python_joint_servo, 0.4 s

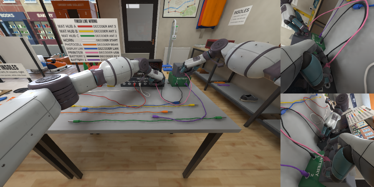R joints 128 48 -82 60 123 -64 -89, 972 -352 123, 48 5 -88, 4 100 9, 1, tips 25 42 133, 37 71 135, 8 56 79. L joints 123 17 -85 67 94 -43 -51, 968 -133 33, 49 -7 -87, -2 100 -9, 2, tips 26 -42 133, 29 -73 135, 9 -56 79. Torso joints 277. Base. Head 0 33. Camera 265 0 397, 84 0 -54, 0 -100 0
right.servo_j([2.241, 0.831, -1.439, 1.054, 2.154, -1.121, -1.561])
right.gripper.move(0.001)
right.move_thumb(0.025, 0.042, 0.133)
right.move_index(0.037, 0.071, 0.135)
right.move_middle(0.008, 0.056, 0.079)
left.servo_j([2.141, 0.290, -1.478, 1.169, 1.647, -0.754, -0.898])
left.gripper.move(0.002)
left.move_thumb(0.026, -0.042, 0.133)
left.move_index(0.029, -0.073, 0.135)
left.move_middle(0.009, -0.056, 0.079)
torso.move(0.277)
base.move(0.000, 0.000, 0.000)
head.move(0.000, 0.577)

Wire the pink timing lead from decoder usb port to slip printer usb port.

right.servo_j([2.236, 0.817, -1.436, 1.031, 2.159, -1.128, -1.579])
right.gripper.move(0.000)
right.move_thumb(0.025, 0.044, 0.132)
right.move_index(0.034, 0.068, 0.133)
right.move_middle(0.008, 0.056, 0.078)
left.servo_j([2.135, 0.280, -1.473, 1.144, 1.656, -0.758, -0.920])
left.gripper.move(0.000)
left.move_thumb(0.026, -0.044, 0.132)
left.move_index(0.029, -0.071, 0.134)
